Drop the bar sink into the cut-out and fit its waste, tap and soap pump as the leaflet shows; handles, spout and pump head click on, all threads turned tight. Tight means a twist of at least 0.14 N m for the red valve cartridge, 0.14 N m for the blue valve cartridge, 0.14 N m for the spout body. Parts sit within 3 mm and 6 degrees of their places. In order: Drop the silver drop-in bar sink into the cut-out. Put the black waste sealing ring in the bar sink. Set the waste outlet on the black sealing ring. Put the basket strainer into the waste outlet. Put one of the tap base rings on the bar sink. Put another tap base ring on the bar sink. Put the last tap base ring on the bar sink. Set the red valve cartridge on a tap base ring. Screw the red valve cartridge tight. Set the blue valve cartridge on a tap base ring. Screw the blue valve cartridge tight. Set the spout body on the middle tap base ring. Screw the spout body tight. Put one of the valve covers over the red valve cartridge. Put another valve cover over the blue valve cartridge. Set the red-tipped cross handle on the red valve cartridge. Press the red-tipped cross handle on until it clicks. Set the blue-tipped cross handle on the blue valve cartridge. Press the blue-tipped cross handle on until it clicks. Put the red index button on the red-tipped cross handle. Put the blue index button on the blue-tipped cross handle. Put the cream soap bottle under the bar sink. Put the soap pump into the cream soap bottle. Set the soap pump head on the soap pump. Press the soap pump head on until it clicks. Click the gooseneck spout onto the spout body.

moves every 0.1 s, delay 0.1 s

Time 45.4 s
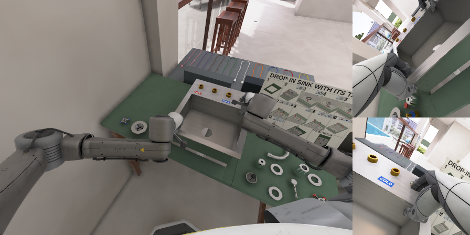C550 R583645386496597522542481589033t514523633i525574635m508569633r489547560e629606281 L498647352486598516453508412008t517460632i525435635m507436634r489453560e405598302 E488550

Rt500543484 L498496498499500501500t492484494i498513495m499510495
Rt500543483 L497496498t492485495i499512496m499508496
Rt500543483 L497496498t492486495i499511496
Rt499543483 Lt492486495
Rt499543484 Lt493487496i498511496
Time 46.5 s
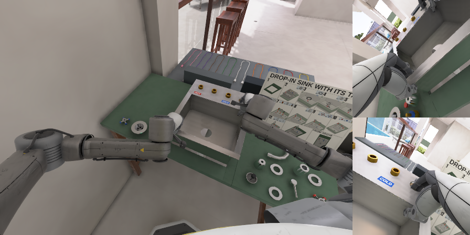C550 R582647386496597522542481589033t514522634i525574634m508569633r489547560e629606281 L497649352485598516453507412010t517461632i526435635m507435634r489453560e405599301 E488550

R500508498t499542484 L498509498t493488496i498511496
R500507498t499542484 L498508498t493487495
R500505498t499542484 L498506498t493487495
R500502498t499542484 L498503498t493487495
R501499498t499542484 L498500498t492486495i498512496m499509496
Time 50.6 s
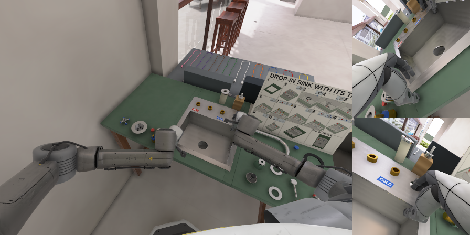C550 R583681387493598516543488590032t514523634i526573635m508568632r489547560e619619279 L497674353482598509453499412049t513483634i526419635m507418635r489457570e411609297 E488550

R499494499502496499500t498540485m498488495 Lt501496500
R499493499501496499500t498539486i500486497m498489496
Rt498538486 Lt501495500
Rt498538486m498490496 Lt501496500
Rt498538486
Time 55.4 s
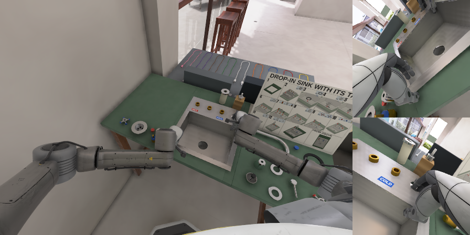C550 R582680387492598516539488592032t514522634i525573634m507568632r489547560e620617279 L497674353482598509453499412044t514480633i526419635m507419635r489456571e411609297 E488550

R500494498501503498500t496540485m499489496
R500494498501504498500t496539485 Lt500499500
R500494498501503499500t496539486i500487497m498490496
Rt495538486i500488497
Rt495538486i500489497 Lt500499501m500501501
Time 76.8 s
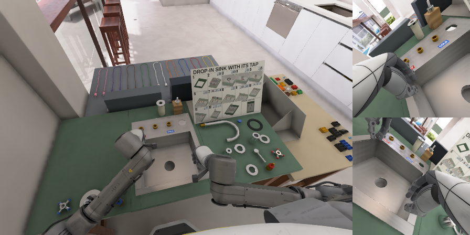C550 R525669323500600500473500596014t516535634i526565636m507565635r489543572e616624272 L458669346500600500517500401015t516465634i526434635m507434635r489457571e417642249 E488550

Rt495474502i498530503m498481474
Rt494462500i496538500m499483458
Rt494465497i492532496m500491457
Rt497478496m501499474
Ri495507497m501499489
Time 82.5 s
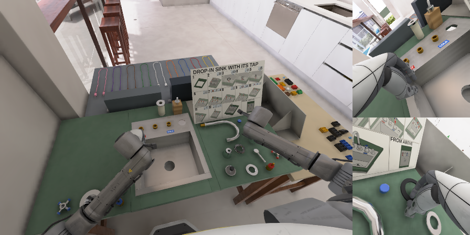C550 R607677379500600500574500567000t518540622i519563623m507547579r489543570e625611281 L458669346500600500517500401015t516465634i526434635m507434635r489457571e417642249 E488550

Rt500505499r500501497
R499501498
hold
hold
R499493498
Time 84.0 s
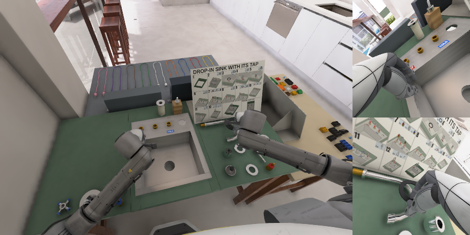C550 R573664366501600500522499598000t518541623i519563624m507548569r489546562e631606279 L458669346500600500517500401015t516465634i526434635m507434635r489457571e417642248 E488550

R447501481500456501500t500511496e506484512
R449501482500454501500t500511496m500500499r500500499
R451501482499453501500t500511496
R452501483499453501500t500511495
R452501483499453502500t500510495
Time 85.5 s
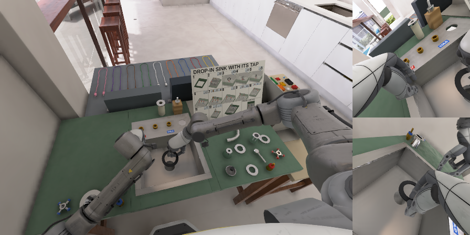C550 R500687341500600500406500465000t518541623i519563624m507549568r489547560e595587331 L458669345500600500517500401015t516465634i526434635m507434635r489457571e417642248 E488550

R498538497500490500500t499510496
R500525498501495500500t499510496e484516497
R501512499501498500500t499510496
Rt499510496
Rt499510496
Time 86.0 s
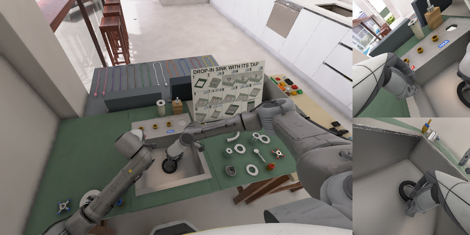C550 R499702340500600500412500453000t518541623i519563624m507549568r489547560e583597331 L458669345500600500517500401015t516465634i526434635m507434635r489457571e417642248 E488550

Rt499510496
Rt499510496
R500502501498500500500t499510496
R499505502497500500500t499510496
R499506500t499510496
R499505499499500500500t499510496i502489494
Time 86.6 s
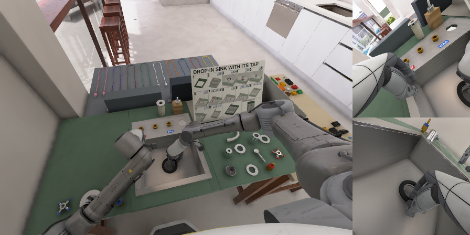C550 R499703341500600498412499453000t518541623i519562624m507549568r489547560e582598331 L458669345500600500517500401015t516465634i526434635m507434635r489457571e417642248 E488550

R500503499t499511496
Rt499511496
Rt499511496
Rt499511496
Rt499508497i502492496
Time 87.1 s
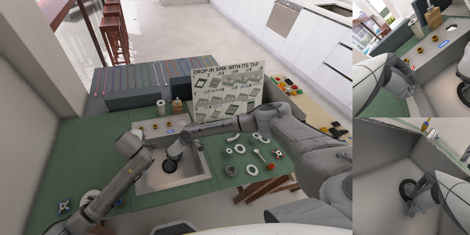C550 R499705341500600496412498453000t518540623i519562624m507549568r489547560e581600330 L458669345500600500517500401015t516465634i526434635m507434635r489457571e417642248 E488550

Rt500503499i501497499
Rt500499500i500501500
hold
Rt500498500i499502500
Rt499496500i499503500m500499503r500499503
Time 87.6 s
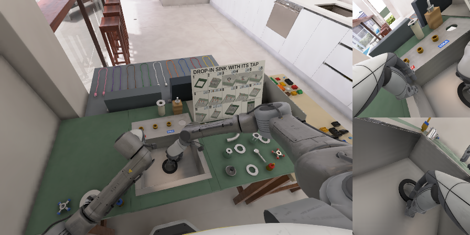C550 R499705341500600497412498453000t518540623i519563624m507549568r489547560e581600330 L458669345500600500517500401015t516465634i526434635m507434635r489457571e417642248 E488550

Rt499494499i499506500m500498507r500498506
Rt499493499i499507500m500499509r500497507
Ri499504500m500499508r500498507
Rm500500506r500499505
hold
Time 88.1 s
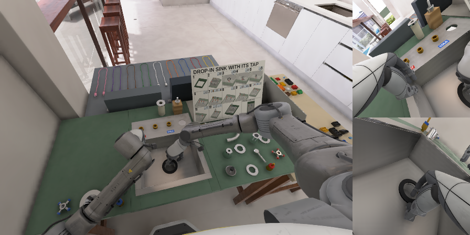C550 R499705341500600497412498453010t517532622i518570624m507547576r489543567e581600330 L458669345500600500517500401015t516465634i526434635m507434635r489457571e417642248 E488550

Rr500500502
hold
hold
R500491499 L497492495500499499500t499504500i500496500m500496500
R501480499500501500500 L493485489500497499500t499507500i500492500m500493500
R503466501500504500500e515475509 L484482476500494500500t498510500i500489500m500490500
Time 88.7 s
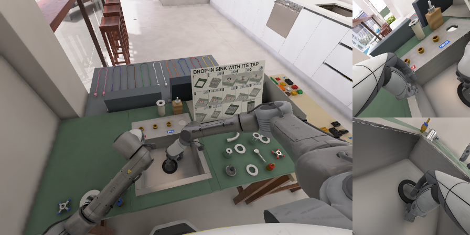C550 R499703341500600497411498454011t517531622i518570624m507547580r489543571e582599330 L457667344501600500518500402018t516467634i526433635m507432635r489457571e417642247 E488550

R506455503500509500500e522466510 L476484463500491501500t498511500i500489500m500489500
R512450507501513500500 L471488455500487500500t498511500i500489500m500489500
R519451511500517500500 L469491452499482500500t498511500i500489500m500489500e496504461
R525454516500523500500 L468493452499478501500t498512500i500489500m500489500e502504462
R527456519500528500500 L468494453499475501500t498512500i500489500m500488500e508504462
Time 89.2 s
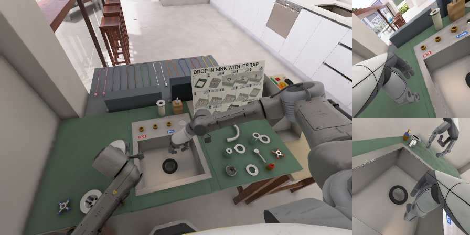C550 R505679346500600498403499475011t517531622i518570624m507547580r489543571e596582333 L444660324501600501541500409051t513483634i526415635m507415635r489457571e414644232 E488550

R528458519500533500500 L469494453499474501500t498512500i500489500m500488500e511504463
R530459519501538500500 L469493452499474501500t498511500i500489500m500488500e511502464
R531459520501540500500 L469493452499477501500t498511500i500489500m500489500e519501461
R531459521501541500500 L468494452500481500500t498510499i500489500m500490500e534501455
R530459521501539499500 L468499453499485501500e533497451
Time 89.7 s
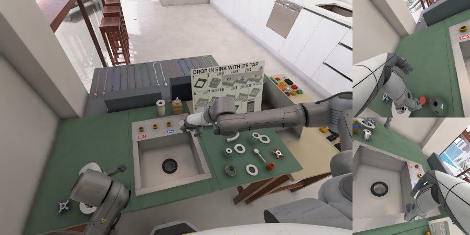C550 R520657357499600498408500538011t517531622i518570624m507547580r489543571e619578319 L427657300501600501576500434087t510501634i526398635m507397636r489457571e419645210 E488550

R530459521501536499500 L470505456499489501500e516491453
R529459522501530499500 L480512471499493501500t500501500
R530460522501526499500 L489517485
R530461522501520499500 L496512495
R529466520500515499500
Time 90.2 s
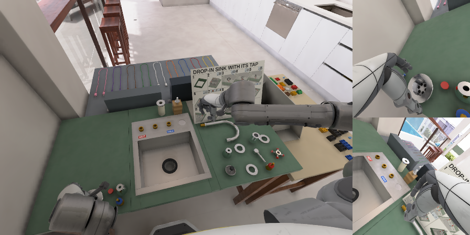C550 R536636369499600500443499582011t517531622i518570624m507547580r489543571e630574309 L416661285500600500584500446097t509505634i526392635m507392636r489457571e428641190 E488550

R523480515500510499500
R515495509500506499500
R506502504
R501501501
hold
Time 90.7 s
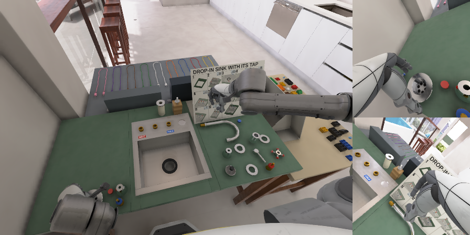C550 R545629375500600500454500589011t517531622i518570624m507547580r489543571e633567307 L416662284500600500584500446097t509505634i526392635m507392636r489457571e428641189 E488550

hold
L500507500501499500500
L499514500
L499517500
L499515500
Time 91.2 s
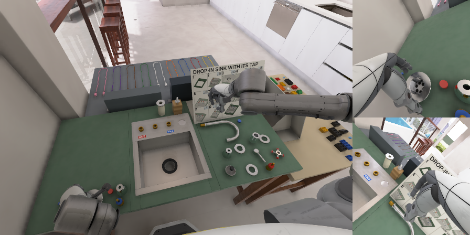C550 R545629375500600500454500589011t517531622i518570624m507547580r489543571e633567307 L416665285500600500585500447097t509505634i526392635m507392636r489457571e428641188 E488550

L499509499
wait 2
L500500499
Lt500498500i499502500m500501500
Lt501495500i499506500m500505500
Lt501492500i500509500m500508500
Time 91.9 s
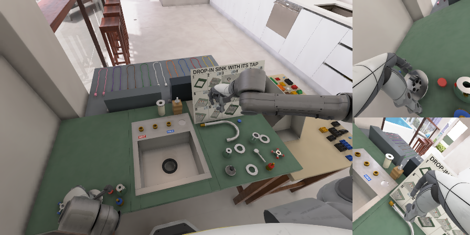C550 R545630375500600500454500589011t517531622i518570624m507547580r489543571e633567307 L416669285500600500585500447096t510505634i526392635m507392636r489457571e429640186 E488550

Lt502490500i500510500m500510500
Lt501495500i500505500m500505500
Lt500499500i500501500m500505500
Lt500493501i500503501m500502500
Lt501485501i500506501m500505500r500500497
Lt501479500i499509500m500507499
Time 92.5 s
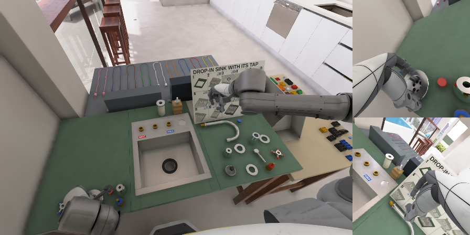C550 R545629375500600500454500589011t517531622i518570624m507547580r489543571e633567307 L416669285500600500585500447080t511497634i526402636m507401636r489457571e429640186 E488550

Lt501481500m500508499r500500497
Lt501482499r500500497
Lt500482499m500509499r500500497
Lt500482500r500500497
L499498499t500482500r500499497
L499492499t500482500r500499497e495501503
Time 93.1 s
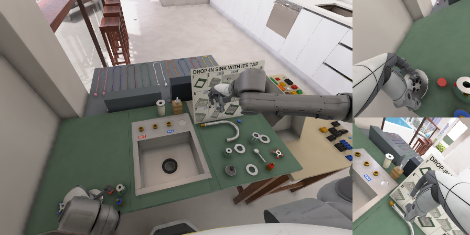C550 R545630375500600500454500589011t517531622i518570624m507547580r489543571e633567307 L416669285500600500585500447078t511496634i526402635m507401635r489456565e429640186 E488550

L500484501500502500500t500482500m500508500r500499497
L505474509500506500500t500482500r500499497
L512468520500510500500t500482500
L520476533500514499500t500482500r500499499
L525489543500517499500t500482500r500498499e490510549
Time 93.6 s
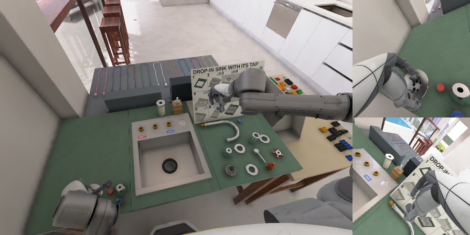C550 R545629375500600500454500589011t517531622i518570624m507547580r489543571e633567307 L419659290500600501580501440078t511496634i526402635m507401635r489455561e427643194 E488550

L528499548500522500500t500482500e485506546
L528504547500526500500t500482500e481502541
L529507546500531499500t500482500e476498538
L530507544501536499500t500482499e471495537
L533507542501540499500t500482499e468492538
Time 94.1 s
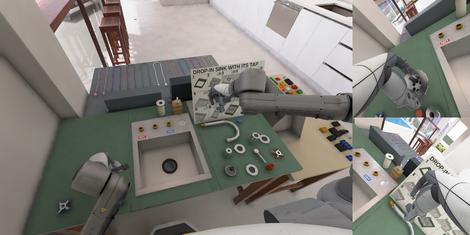C550 R545630374500600500454500589011t517531622i518570624m507547580r489543571e633567307 L434658314500600499547500412078t511496634i526402635m507401635r489453560e418645217 E488550

L537508539501542499500t500482499e467488540
L542509533501543499500t500482500e470485542
L546509527501543498500t500482500
L550509519501541498500t500482500
L553510511501539498500t500482500
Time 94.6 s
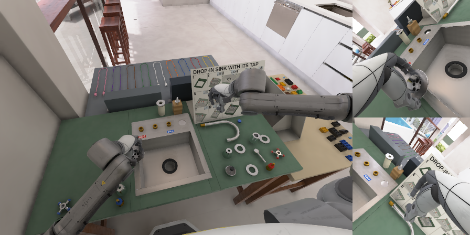C550 R545630374500600500454500589011t517531622i518570624m507547580r489543571e633567307 L455663334499600499473499404078t511496634i526402635m507401635r489453560e403639239 E488550

L553512504500535498500t500482500
L552516499500530498500t500482500
L548525497500525499500t499482500
L541534497500521499500t499482500i500509501
L528544497500517498500t499482499
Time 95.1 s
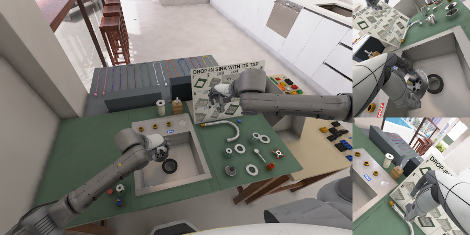C550 R545630374500600500454500589011t517531622i518570624m507547580r489543571e633567306 L482672337499600500423499436078t511496634i526402635m507401635r489453560e404634258 E488550

L515548498500513498500t499482499
L504540498500508499500t499483499
L500527498501504499500t499483499
L499513498t499483499
L500504498t499483500
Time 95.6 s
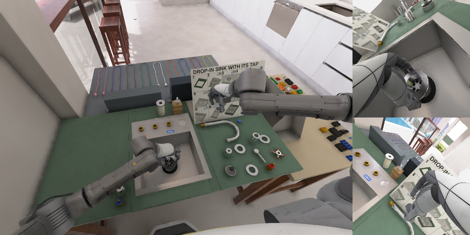C550 R545629374500600500454500589011t517531622i518570624m507547580r489543571e633567306 L491692336500600500411500454078t511495634i527402636m507401635r489453560e409634263 E488550

Lt499483500
Lt499483500i498509500
L499500499t499482500
L499503498500500499500t499482499
L499507498499500499500t500482499
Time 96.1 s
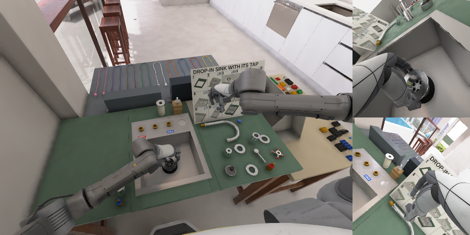C550 R545630374500600500454500589011t517531622i518570624m507547580r489543571e633567306 L491694336500600500411500454078t511496634i526402636m507401636r489453560e409634262 E488550

L499508498499500499500t499482499
L500505499t499482500
L499502500t499482500
L498500500t499482500
L498499500t499482499
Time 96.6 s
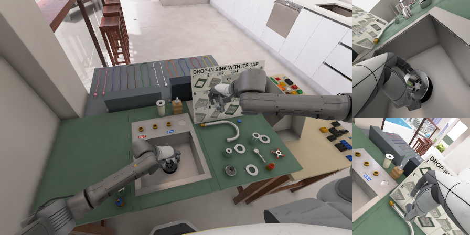C550 R545629374500600500454500589011t517531622i518570624m507547580r489543571e633567306 L491697336501600499411501454078t511496634i526402635m507401636r489453560e409634262 E488550

L499500499t499482499
L499502499t499482499
L499503499t499482500
L499502499t499482500
Lt499482500
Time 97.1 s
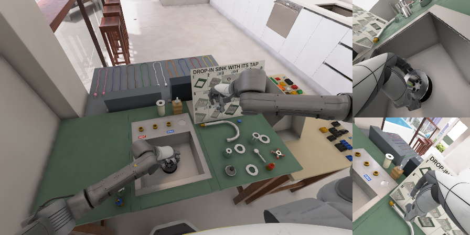C550 R545629374500600500454500589011t517531622i518570624m507547580r489543571e633567306 L490698336501600499411501454078t511496634i526402635m507401636r489453560e409634262 E488550

Lt499482499
Lt499482499
L500499499t499482499
L500503499t499482500
L500507499t499482500
L499509499t499482500
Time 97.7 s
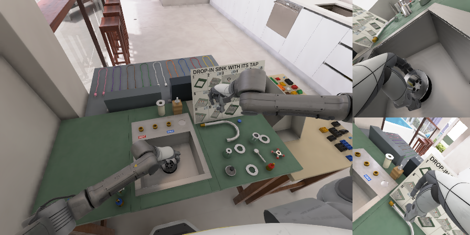C550 R545629374500600500454500589011t517531622i518570624m507547580r489543571e633567306 L490700336501600499411501454078t511496634i526402635m507401636r489453560e410635262 E488550

L499509499t499482499
L500505499t499482499
Lt499482499
Lt499482500
Lt499482500
Lt499487500i500507500m500506499
Lt500495500i500502500m500502500
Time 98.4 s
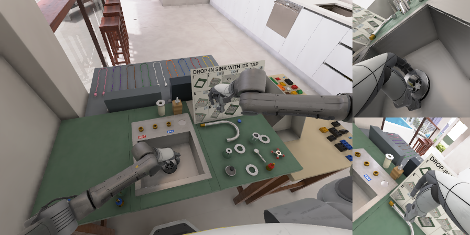C550 R545629374500600500454500589011t517531622i518570624m507547580r489543571e633567306 L490703336501600499411501454078t511496634i526402635m507401635r489453560e411635262 E488550

Lt500500499i500499500m500499500
Lt500501500
Li500499500m500499500
Lt500501500i500499500m500499500
Lt500502500i500497500m500497500
Lt499506500i500494500m500494500r500502503
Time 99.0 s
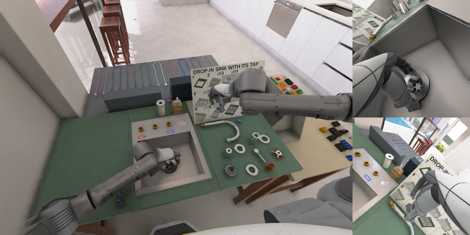C550 R545629374500600500454500589011t517531622i518570624m507547580r489543571e633567306 L491703336501600499411501454082t511498633i526400635m507400635r489453560e411635262 E488550

Lt499505500i500496500m500496500r500501505
Lr500501507
Lr500501506
Lr500501505
Lr500502504
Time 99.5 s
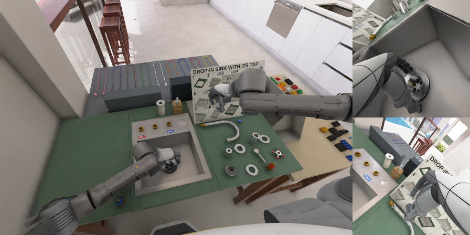C550 R545629374500600500454500589011t517531622i518570624m507547580r489543571e633567306 L490703336501600499411501454092t510503633i526396635m507395635r489455567e411635262 E488550

hold
Lt500499500r500501502
hold
Rt499497503i500505504m499500505
Rt497486510i501518511m499504522
Rt494471512i504532512m497526545
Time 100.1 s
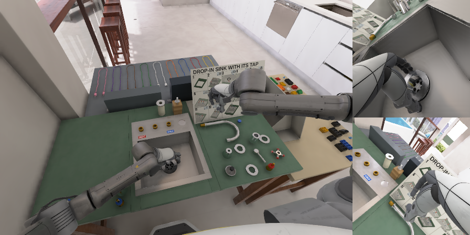C550 R545629374500600500454500589014t516530624i518573626m507546582r489543571e633567306 L490703336501600499411501454091t510502633i526396635m507395635r489457571e411635262 E488550

Rt494466508i505535506m499551549
Rt495472501i506521501m499561532
Ri505510498m503539510
Rt499493498i503504499m502521500
hold
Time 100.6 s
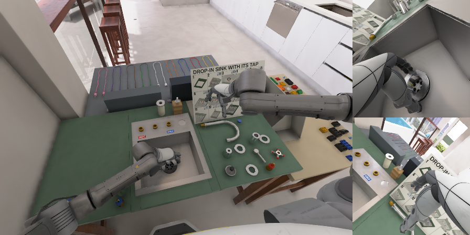C550 R545629374500600500454500589101t509492633i525610635m506607635r489543571e633567306 L490703336501600499411501454091t510502633i526396635m507395635r489457571e411635262 E488550

Rm500505501
R500498498500499500500t501506501i500493501m500492501 L499495499
R501496496500497500500t502510501i500489501m500488500 L499488499
R504504489500492500500t502512501i500488501m500489500 L498475499500498500500
R508520479500486500500t502511500i500489500m500491500 L496461500500495500500
